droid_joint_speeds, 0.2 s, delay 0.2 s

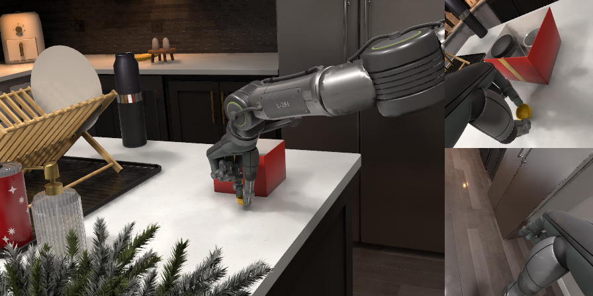R joints 31 50 98 46 -89 14, 688 -494 183, 0 0 -100, 100 0 0, 114, tips 18 -13 147, 25 124 148, 5 125 149, -15 125 145, -33 123 122. L joints -11 75 76 93 -41 -24, 467 790 31, 0 0 -100, -100 -1 0, 14, tips 18 -33 148, 18 -77 149, 8 -53 75, -12 -49 68, -26 -49 61. Torso joints 832. Camera -638 1196 479, 91 -30 -28, -33 -94 -7

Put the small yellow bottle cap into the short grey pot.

[0.00, 0.00, -0.01, 0.00, 0.00, 0.00, 0.00, 0.000, 0.000, 0.000, 0.000, 0.000, 0.000, 0.000, 0.000, 0.000, 0.000, 0.000, 0.000, 0.000, 0.000, 0.000, 0.08, 0.36, 0.19, 0.15, -0.14, 0.30, 1.00, 0.000, 0.000, 0.000, 0.000, 0.000, 0.000, 0.000, 0.000, 0.000, 0.002, -0.009, -0.002, -0.004, -0.008, -0.007, -0.001]
